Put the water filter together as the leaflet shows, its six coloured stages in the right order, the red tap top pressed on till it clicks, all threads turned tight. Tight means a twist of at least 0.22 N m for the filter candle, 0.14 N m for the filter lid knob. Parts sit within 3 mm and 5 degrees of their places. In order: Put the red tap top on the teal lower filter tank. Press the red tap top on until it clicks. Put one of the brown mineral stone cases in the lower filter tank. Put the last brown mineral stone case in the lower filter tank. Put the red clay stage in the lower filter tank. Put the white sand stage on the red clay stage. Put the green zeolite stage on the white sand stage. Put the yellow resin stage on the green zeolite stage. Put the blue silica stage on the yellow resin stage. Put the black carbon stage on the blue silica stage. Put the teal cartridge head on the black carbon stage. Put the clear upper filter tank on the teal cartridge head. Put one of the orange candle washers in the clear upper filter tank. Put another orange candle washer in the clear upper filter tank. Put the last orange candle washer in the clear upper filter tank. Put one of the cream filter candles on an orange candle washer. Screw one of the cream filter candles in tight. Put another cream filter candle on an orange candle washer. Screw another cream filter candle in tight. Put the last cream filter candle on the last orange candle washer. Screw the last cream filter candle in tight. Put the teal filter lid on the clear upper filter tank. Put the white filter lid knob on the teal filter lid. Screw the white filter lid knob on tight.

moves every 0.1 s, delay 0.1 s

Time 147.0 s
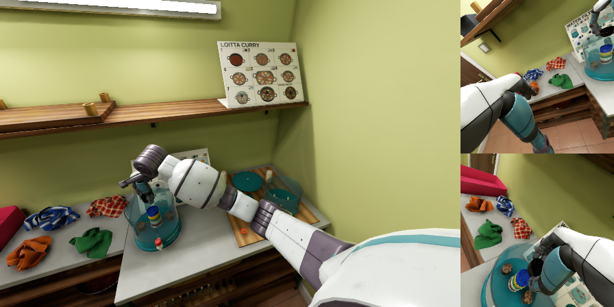C531 R412628378500600501425499567043t522526653i534588654m509589654e535620342 L356616281500600501555500417119t521513652i530370654m506370654e362596148 E467531

hold
R500500500
hold
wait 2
R500511500
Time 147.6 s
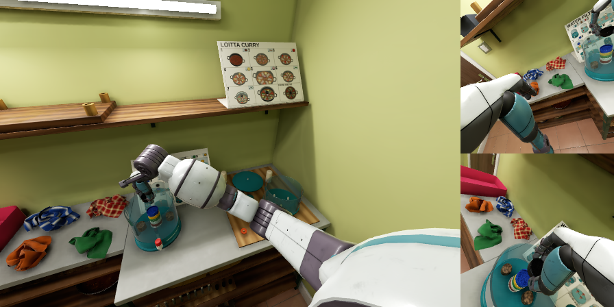C531 R412628378500600501425499567043t522526653i534588654m509589654e536620342 L356616281501600501555500417119t521513652i530370654m506370654e362596148 E467531

R499523500
R499532500
R499532501
R500527501
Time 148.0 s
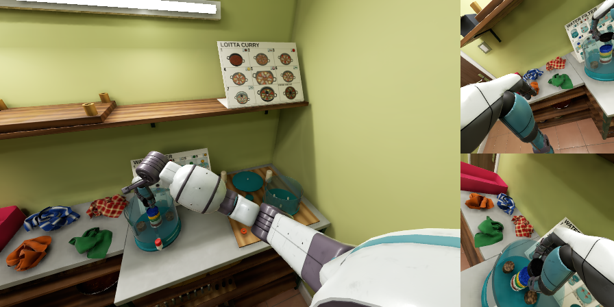C531 R412638378500600501425499567043t522526653i534588654m509589654e537625338 L356616281501600501555500417119t521513652i530370654m506370654e362596148 E467531

R500519499
R500512500
R500509500
R500505500e502499501
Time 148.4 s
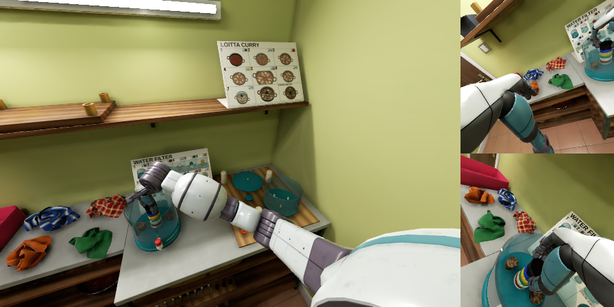C531 R411646379500600501425499567043t522526653i534588654m509589654e539627336 L356616281500600501555500417119t521513652i530370654m506370654e362596148 E467531

hold
hold
hold
hold
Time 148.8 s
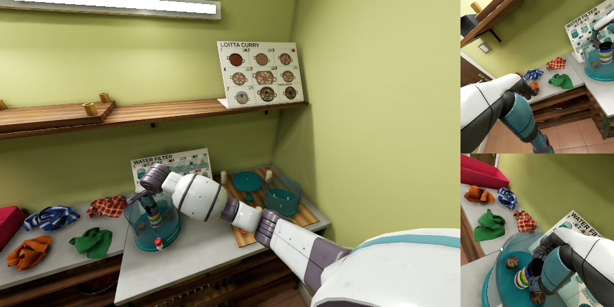C531 R411647379500600501425499567043t521526653i534588654m509590654e539626337 L356616281501600500555500417119t521513652i530370654m506370654e362596148 E467531

R500501500t500508499i500497500m499496500
R500501500500499500500t500503500i500499500m500499500
Rt500499500i500501500m501500500
Rm500501500
Rt500499500i500501500
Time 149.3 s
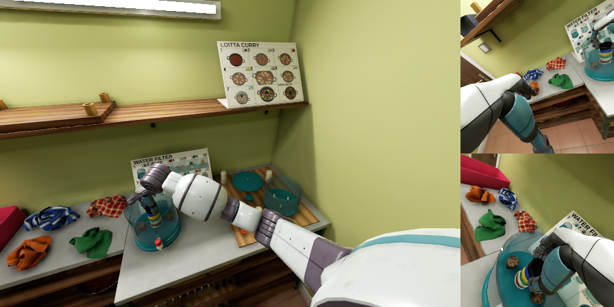C531 R411647379500600501425499566045t521524653i534589655m510591655e539626337 L356616281501600501555500417119t521513652i530370654m506370654e362596148 E467531

R500500500t500499500i500501500m500501500
R501496500t500497500i500503500m500503500
R501492500500501500500t500493500i500507500m500508500
R502483500t500494500i500508500m500507500
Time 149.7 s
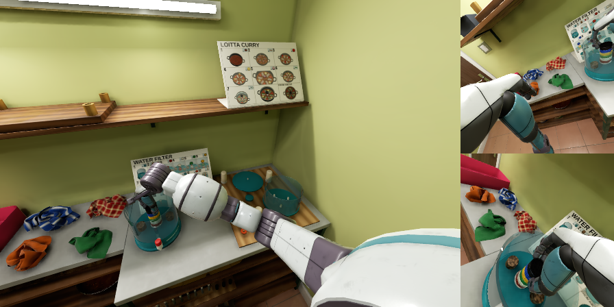C531 R412645378500600501425499566052t521521653i534592655m509595655e539626337 L356616281501600501555500417119t521513652i530370654m506370654e362596148 E467531

R504475501500501500500m500504500
R511470505500503500500t500499500
R519471508500506500500
R532479513500511500500
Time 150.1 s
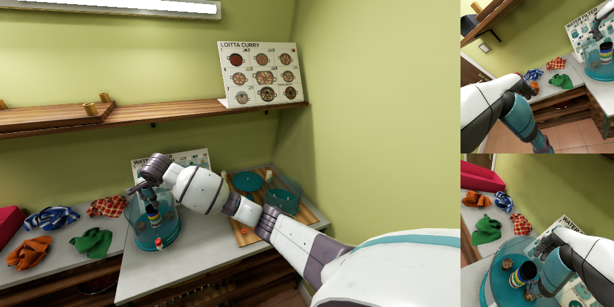C531 R417634380500600501429499570060t521517653i534598655m509599655e541623340 L356616281501600501555500417119t521513652i530370654m506370654e362596148 E467531

R543487518500515500500
R553499522500520500500
R558506524501524500500e537505495
R559514524501527500500e537507492
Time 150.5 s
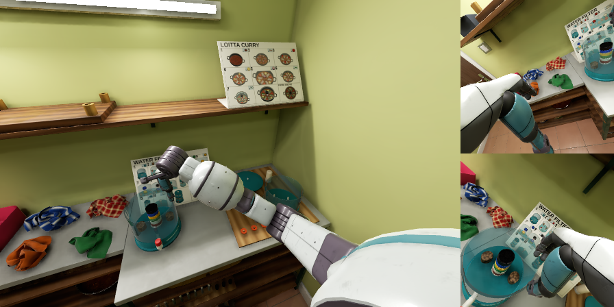C531 R438632389499600502452498588060t521517653i534598655m509599655e554624339 L356616281501600501555500417119t521513652i530370654m506370654e362596148 E467531

R558518524501528500500e532508489
R556522524501528499500e527509488
R555523523501528499500e523509488
R554524522501529499500e520509488
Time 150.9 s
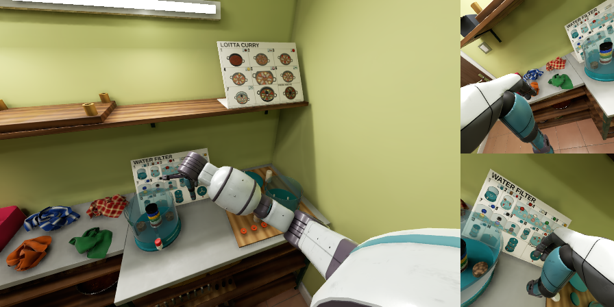C531 R463640400499600503492497600060t521517653i534598655m509599655e567628334 L356616281501600501555500417119t521513652i530370654m506370654e362596148 E467531

R554523523502529499500e517507489
R555522523502529498500e514506490
R555524523501528498500e512506490
R556525523501528498500e510505491
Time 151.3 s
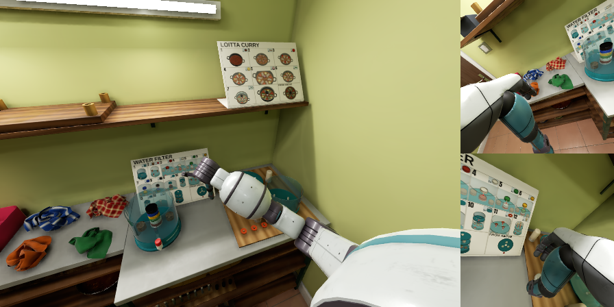C531 R487650410501600505534495594060t521517653i534598655m509599655e575631329 L356616281501600501555500417119t521513652i530370654m506370654e362596148 E467531

R557525524501527498500e509504492
R557527524501526498500e509504493
R555529523501524498500e509503494
R550528521501519498500
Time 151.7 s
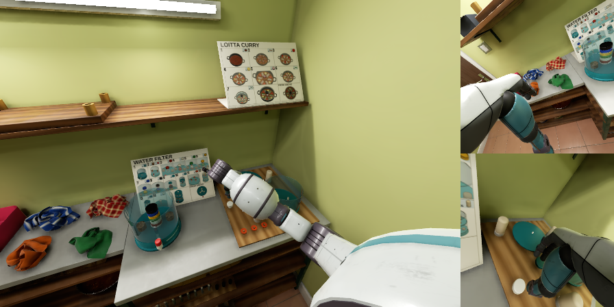C531 R511661420504600505567494574060t521517653i534598655m509599655e579633326 L356616281501600501555500417119t521513652i530370654m506370654e362596148 E467531

R542526518501514499500
R530523512501510499500
R517520507501506499500
R507511503
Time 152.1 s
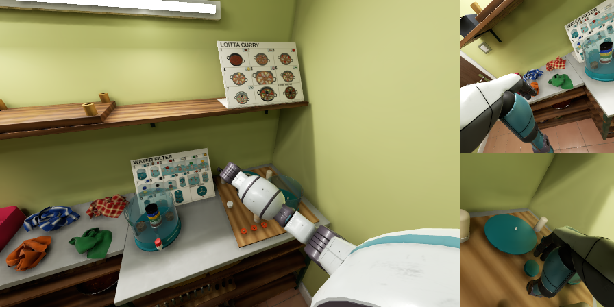C531 R525671426505600505578493562060t521517653i534598655m509599655e580634324 L356616281500600501555500417119t521513652i530370654m506370654e362596148 E467531

R502504501
hold
hold
hold
R504505504
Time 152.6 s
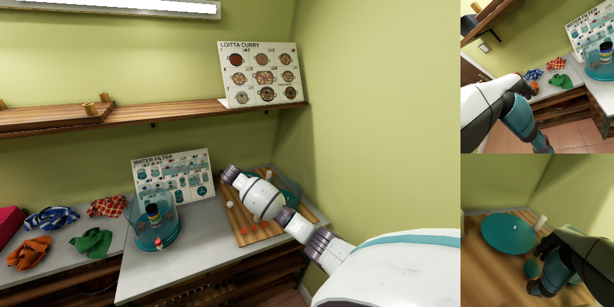C531 R526672426506600505578492562060t521517653i534598655m509599655e581634324 L356616281500600501555500417119t521513652i530370654m506370654e362596148 E467531

R508510507
R509514506
R506515504
R502515502
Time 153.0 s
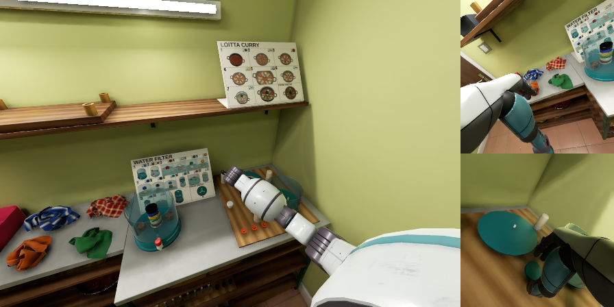C531 R529677429506600505578493562060t521517653i534598655m509599655e581635323 L356616281500600501555500417119t521513652i530370654m506370654e362596148 E467531

R500513500e501500499
R500507500
hold
hold
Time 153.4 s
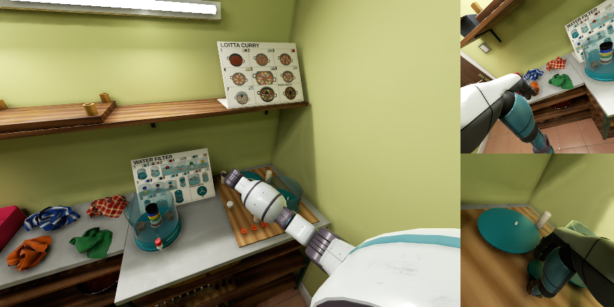C530 R529680430505600505578493562061t521517653i534598655m509599655e581635323 L356616281501600501555500417119t521513652i530370654m506370654e362597148 E467531

hold
Rt501501500
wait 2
Rt500504500i500496500m500496500
R500503500500499499500t500505500i500495500m500494500
Ri500495500
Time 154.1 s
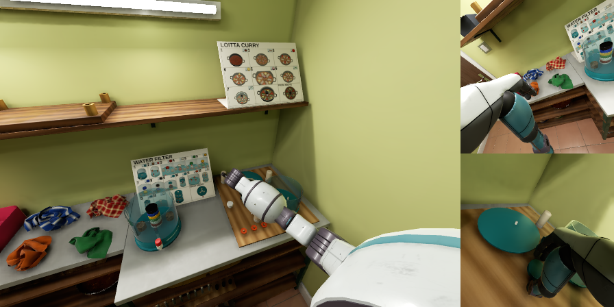C530 R529680430505600505578493562058t521518653i534596655m509596655e582635323 L356616281501600501555500417119t521513652i530370654m506370654e362596148 E467531

R501503500500500499500t500505500i500495500m500494500
Ri500495500m500494500
Rt500505500i500495500m500494500
Rt500505500i500495500m500494500
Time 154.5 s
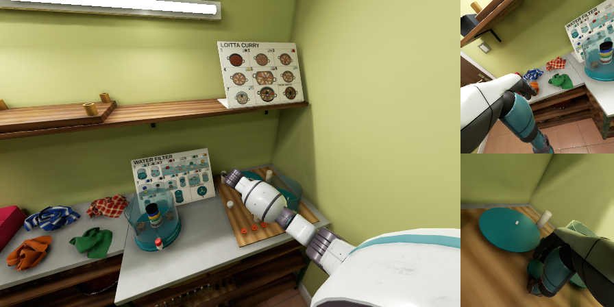C530 R529680430505600505578493562049t521520653i534590655m509589655e582635323 L356616281501600501555500417119t521513652i530370654m506370654e362596148 E467531

Rt500506500i500495500m500494500
Rt500506500i500495500m500494500
Rt500501499i500495500m500500499
Ri500495500
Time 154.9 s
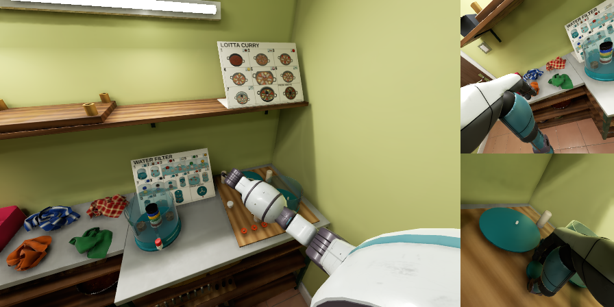C530 R529680430505600505578493562043t521520654i534584655m509584655e582635323 L356616281501600501555500417119t521513652i530370654m506370654e362596148 E467531

R500502499t500506500i499499500m500496499
R500496499t500511499i499498499m500494499
R500488499t501515499i499497499m499493499
R499474500t501514498i499495498m499493498
